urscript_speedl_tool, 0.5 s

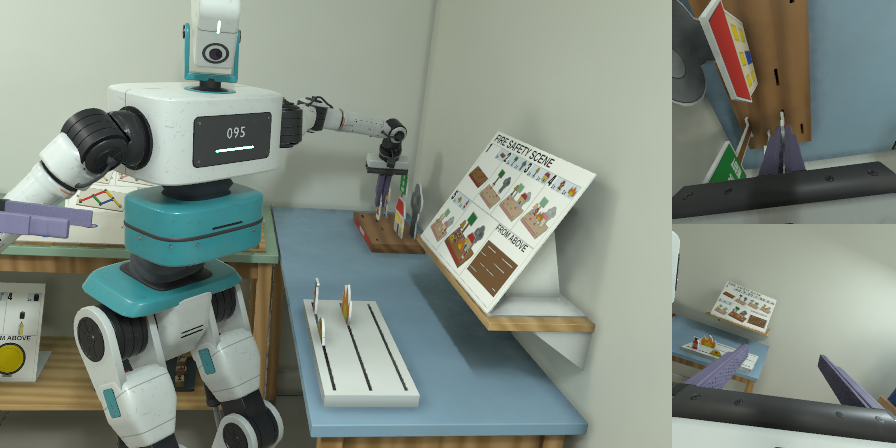R -336 295 855, 99 7 12, 14 -21 -97, 128. L 193 545 2053, -5 95 30, -99 0 -15, 5. Base. Camera 639, 3 29 96, 100 -9 0

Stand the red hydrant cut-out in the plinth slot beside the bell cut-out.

speedl(in_tool([0.000, 0.000, 0.000, 0.00, 0.00, 0.00]), a=5) # right
rq_move(0) # right
speedl(in_tool([0.005, 0.002, 0.019, 0.00, 0.00, 0.00]), a=5) # left
rq_move(254) # left
set_base([0.000, 0.000, 0.000])
